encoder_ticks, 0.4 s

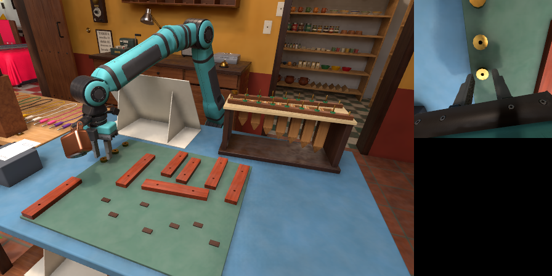R joints 33 18 92 0 70 -26, 700 -415 818, 0 0 -100, 12 99 0, 34. Base. Camera 1351 -55 1248, -88 -1 -47, -3 100 4
2425,2254,3095,2051,2840,1750,34,0,0,2048

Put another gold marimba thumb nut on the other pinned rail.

2425,2259,3106,2051,2823,1749,34,0,0,2048
